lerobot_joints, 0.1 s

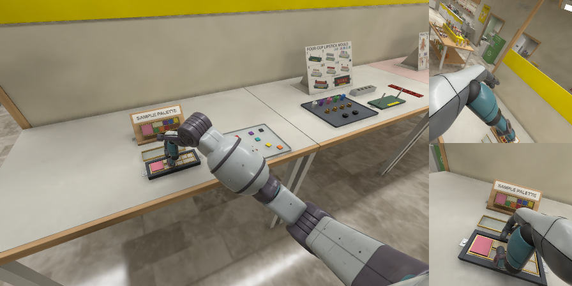R joints 58 24 -30 106 28 -80 46, 775 -68 28, 2 33 -94, 100 -5 0, 10, tips 24 35 133, 27 76 136, 9 55 82. L joints 125 42 -56 135 48 -115 149, 621 100 580, 76 -48 -44, -53 -85 0, 119, tips 21 14 152, 30 -130 154, 6 -130 154. Torso joints 449. Head -23 40. Camera 210 -33 564, 70 -30 -65, -39 -92 0
{"right_j1.pos": 58.0, "right_j2.pos": 23.7, "right_j3.pos": -29.7, "right_j4.pos": 105.9, "right_j5.pos": 27.9, "right_j6.pos": -79.9, "right_j7.pos": 46.0, "right_grip.pos": 8, "right_thumb_x.pos": 24.3, "right_thumb_y.pos": 34.8, "right_thumb_z.pos": 133.4, "right_index_x.pos": 26.7, "right_index_y.pos": 75.8, "right_index_z.pos": 136.2, "right_middle_x.pos": 8.8, "right_middle_y.pos": 54.5, "right_middle_z.pos": 82.1, "left_j1.pos": 125.0, "left_j2.pos": 42.5, "left_j3.pos": -56.0, "left_j4.pos": 135.3, "left_j5.pos": 48.2, "left_j6.pos": -114.8, "left_j7.pos": 148.8, "left_grip.pos": 100, "left_thumb_x.pos": 21.4, "left_thumb_y.pos": 13.5, "left_thumb_z.pos": 151.9, "left_index_x.pos": 29.9, "left_index_y.pos": -129.6, "left_index_z.pos": 153.6, "left_middle_x.pos": 5.8, "left_middle_y.pos": -130.1, "left_middle_z.pos": 154.5, "t1.pos": 448.6, "pan.pos": -22.8, "tilt.pos": 40.2}

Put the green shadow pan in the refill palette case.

{"right_j1.pos": 57.3, "right_j2.pos": 25.0, "right_j3.pos": -28.3, "right_j4.pos": 109.4, "right_j5.pos": 26.9, "right_j6.pos": -80.6, "right_j7.pos": 47.3, "right_grip.pos": 16, "right_thumb_x.pos": 24.3, "right_thumb_y.pos": 29.0, "right_thumb_z.pos": 133.6, "right_index_x.pos": 25.9, "right_index_y.pos": 83.7, "right_index_z.pos": 135.2, "right_middle_x.pos": 8.8, "right_middle_y.pos": 53.5, "right_middle_z.pos": 91.1, "left_j1.pos": 125.0, "left_j2.pos": 42.4, "left_j3.pos": -56.1, "left_j4.pos": 135.4, "left_j5.pos": 48.2, "left_j6.pos": -115.0, "left_j7.pos": 148.8, "left_grip.pos": 100, "left_thumb_x.pos": 21.3, "left_thumb_y.pos": 13.5, "left_thumb_z.pos": 151.9, "left_index_x.pos": 29.9, "left_index_y.pos": -129.5, "left_index_z.pos": 153.6, "left_middle_x.pos": 5.8, "left_middle_y.pos": -130.1, "left_middle_z.pos": 154.5, "t1.pos": 448.6, "pan.pos": -22.8, "tilt.pos": 40.2}
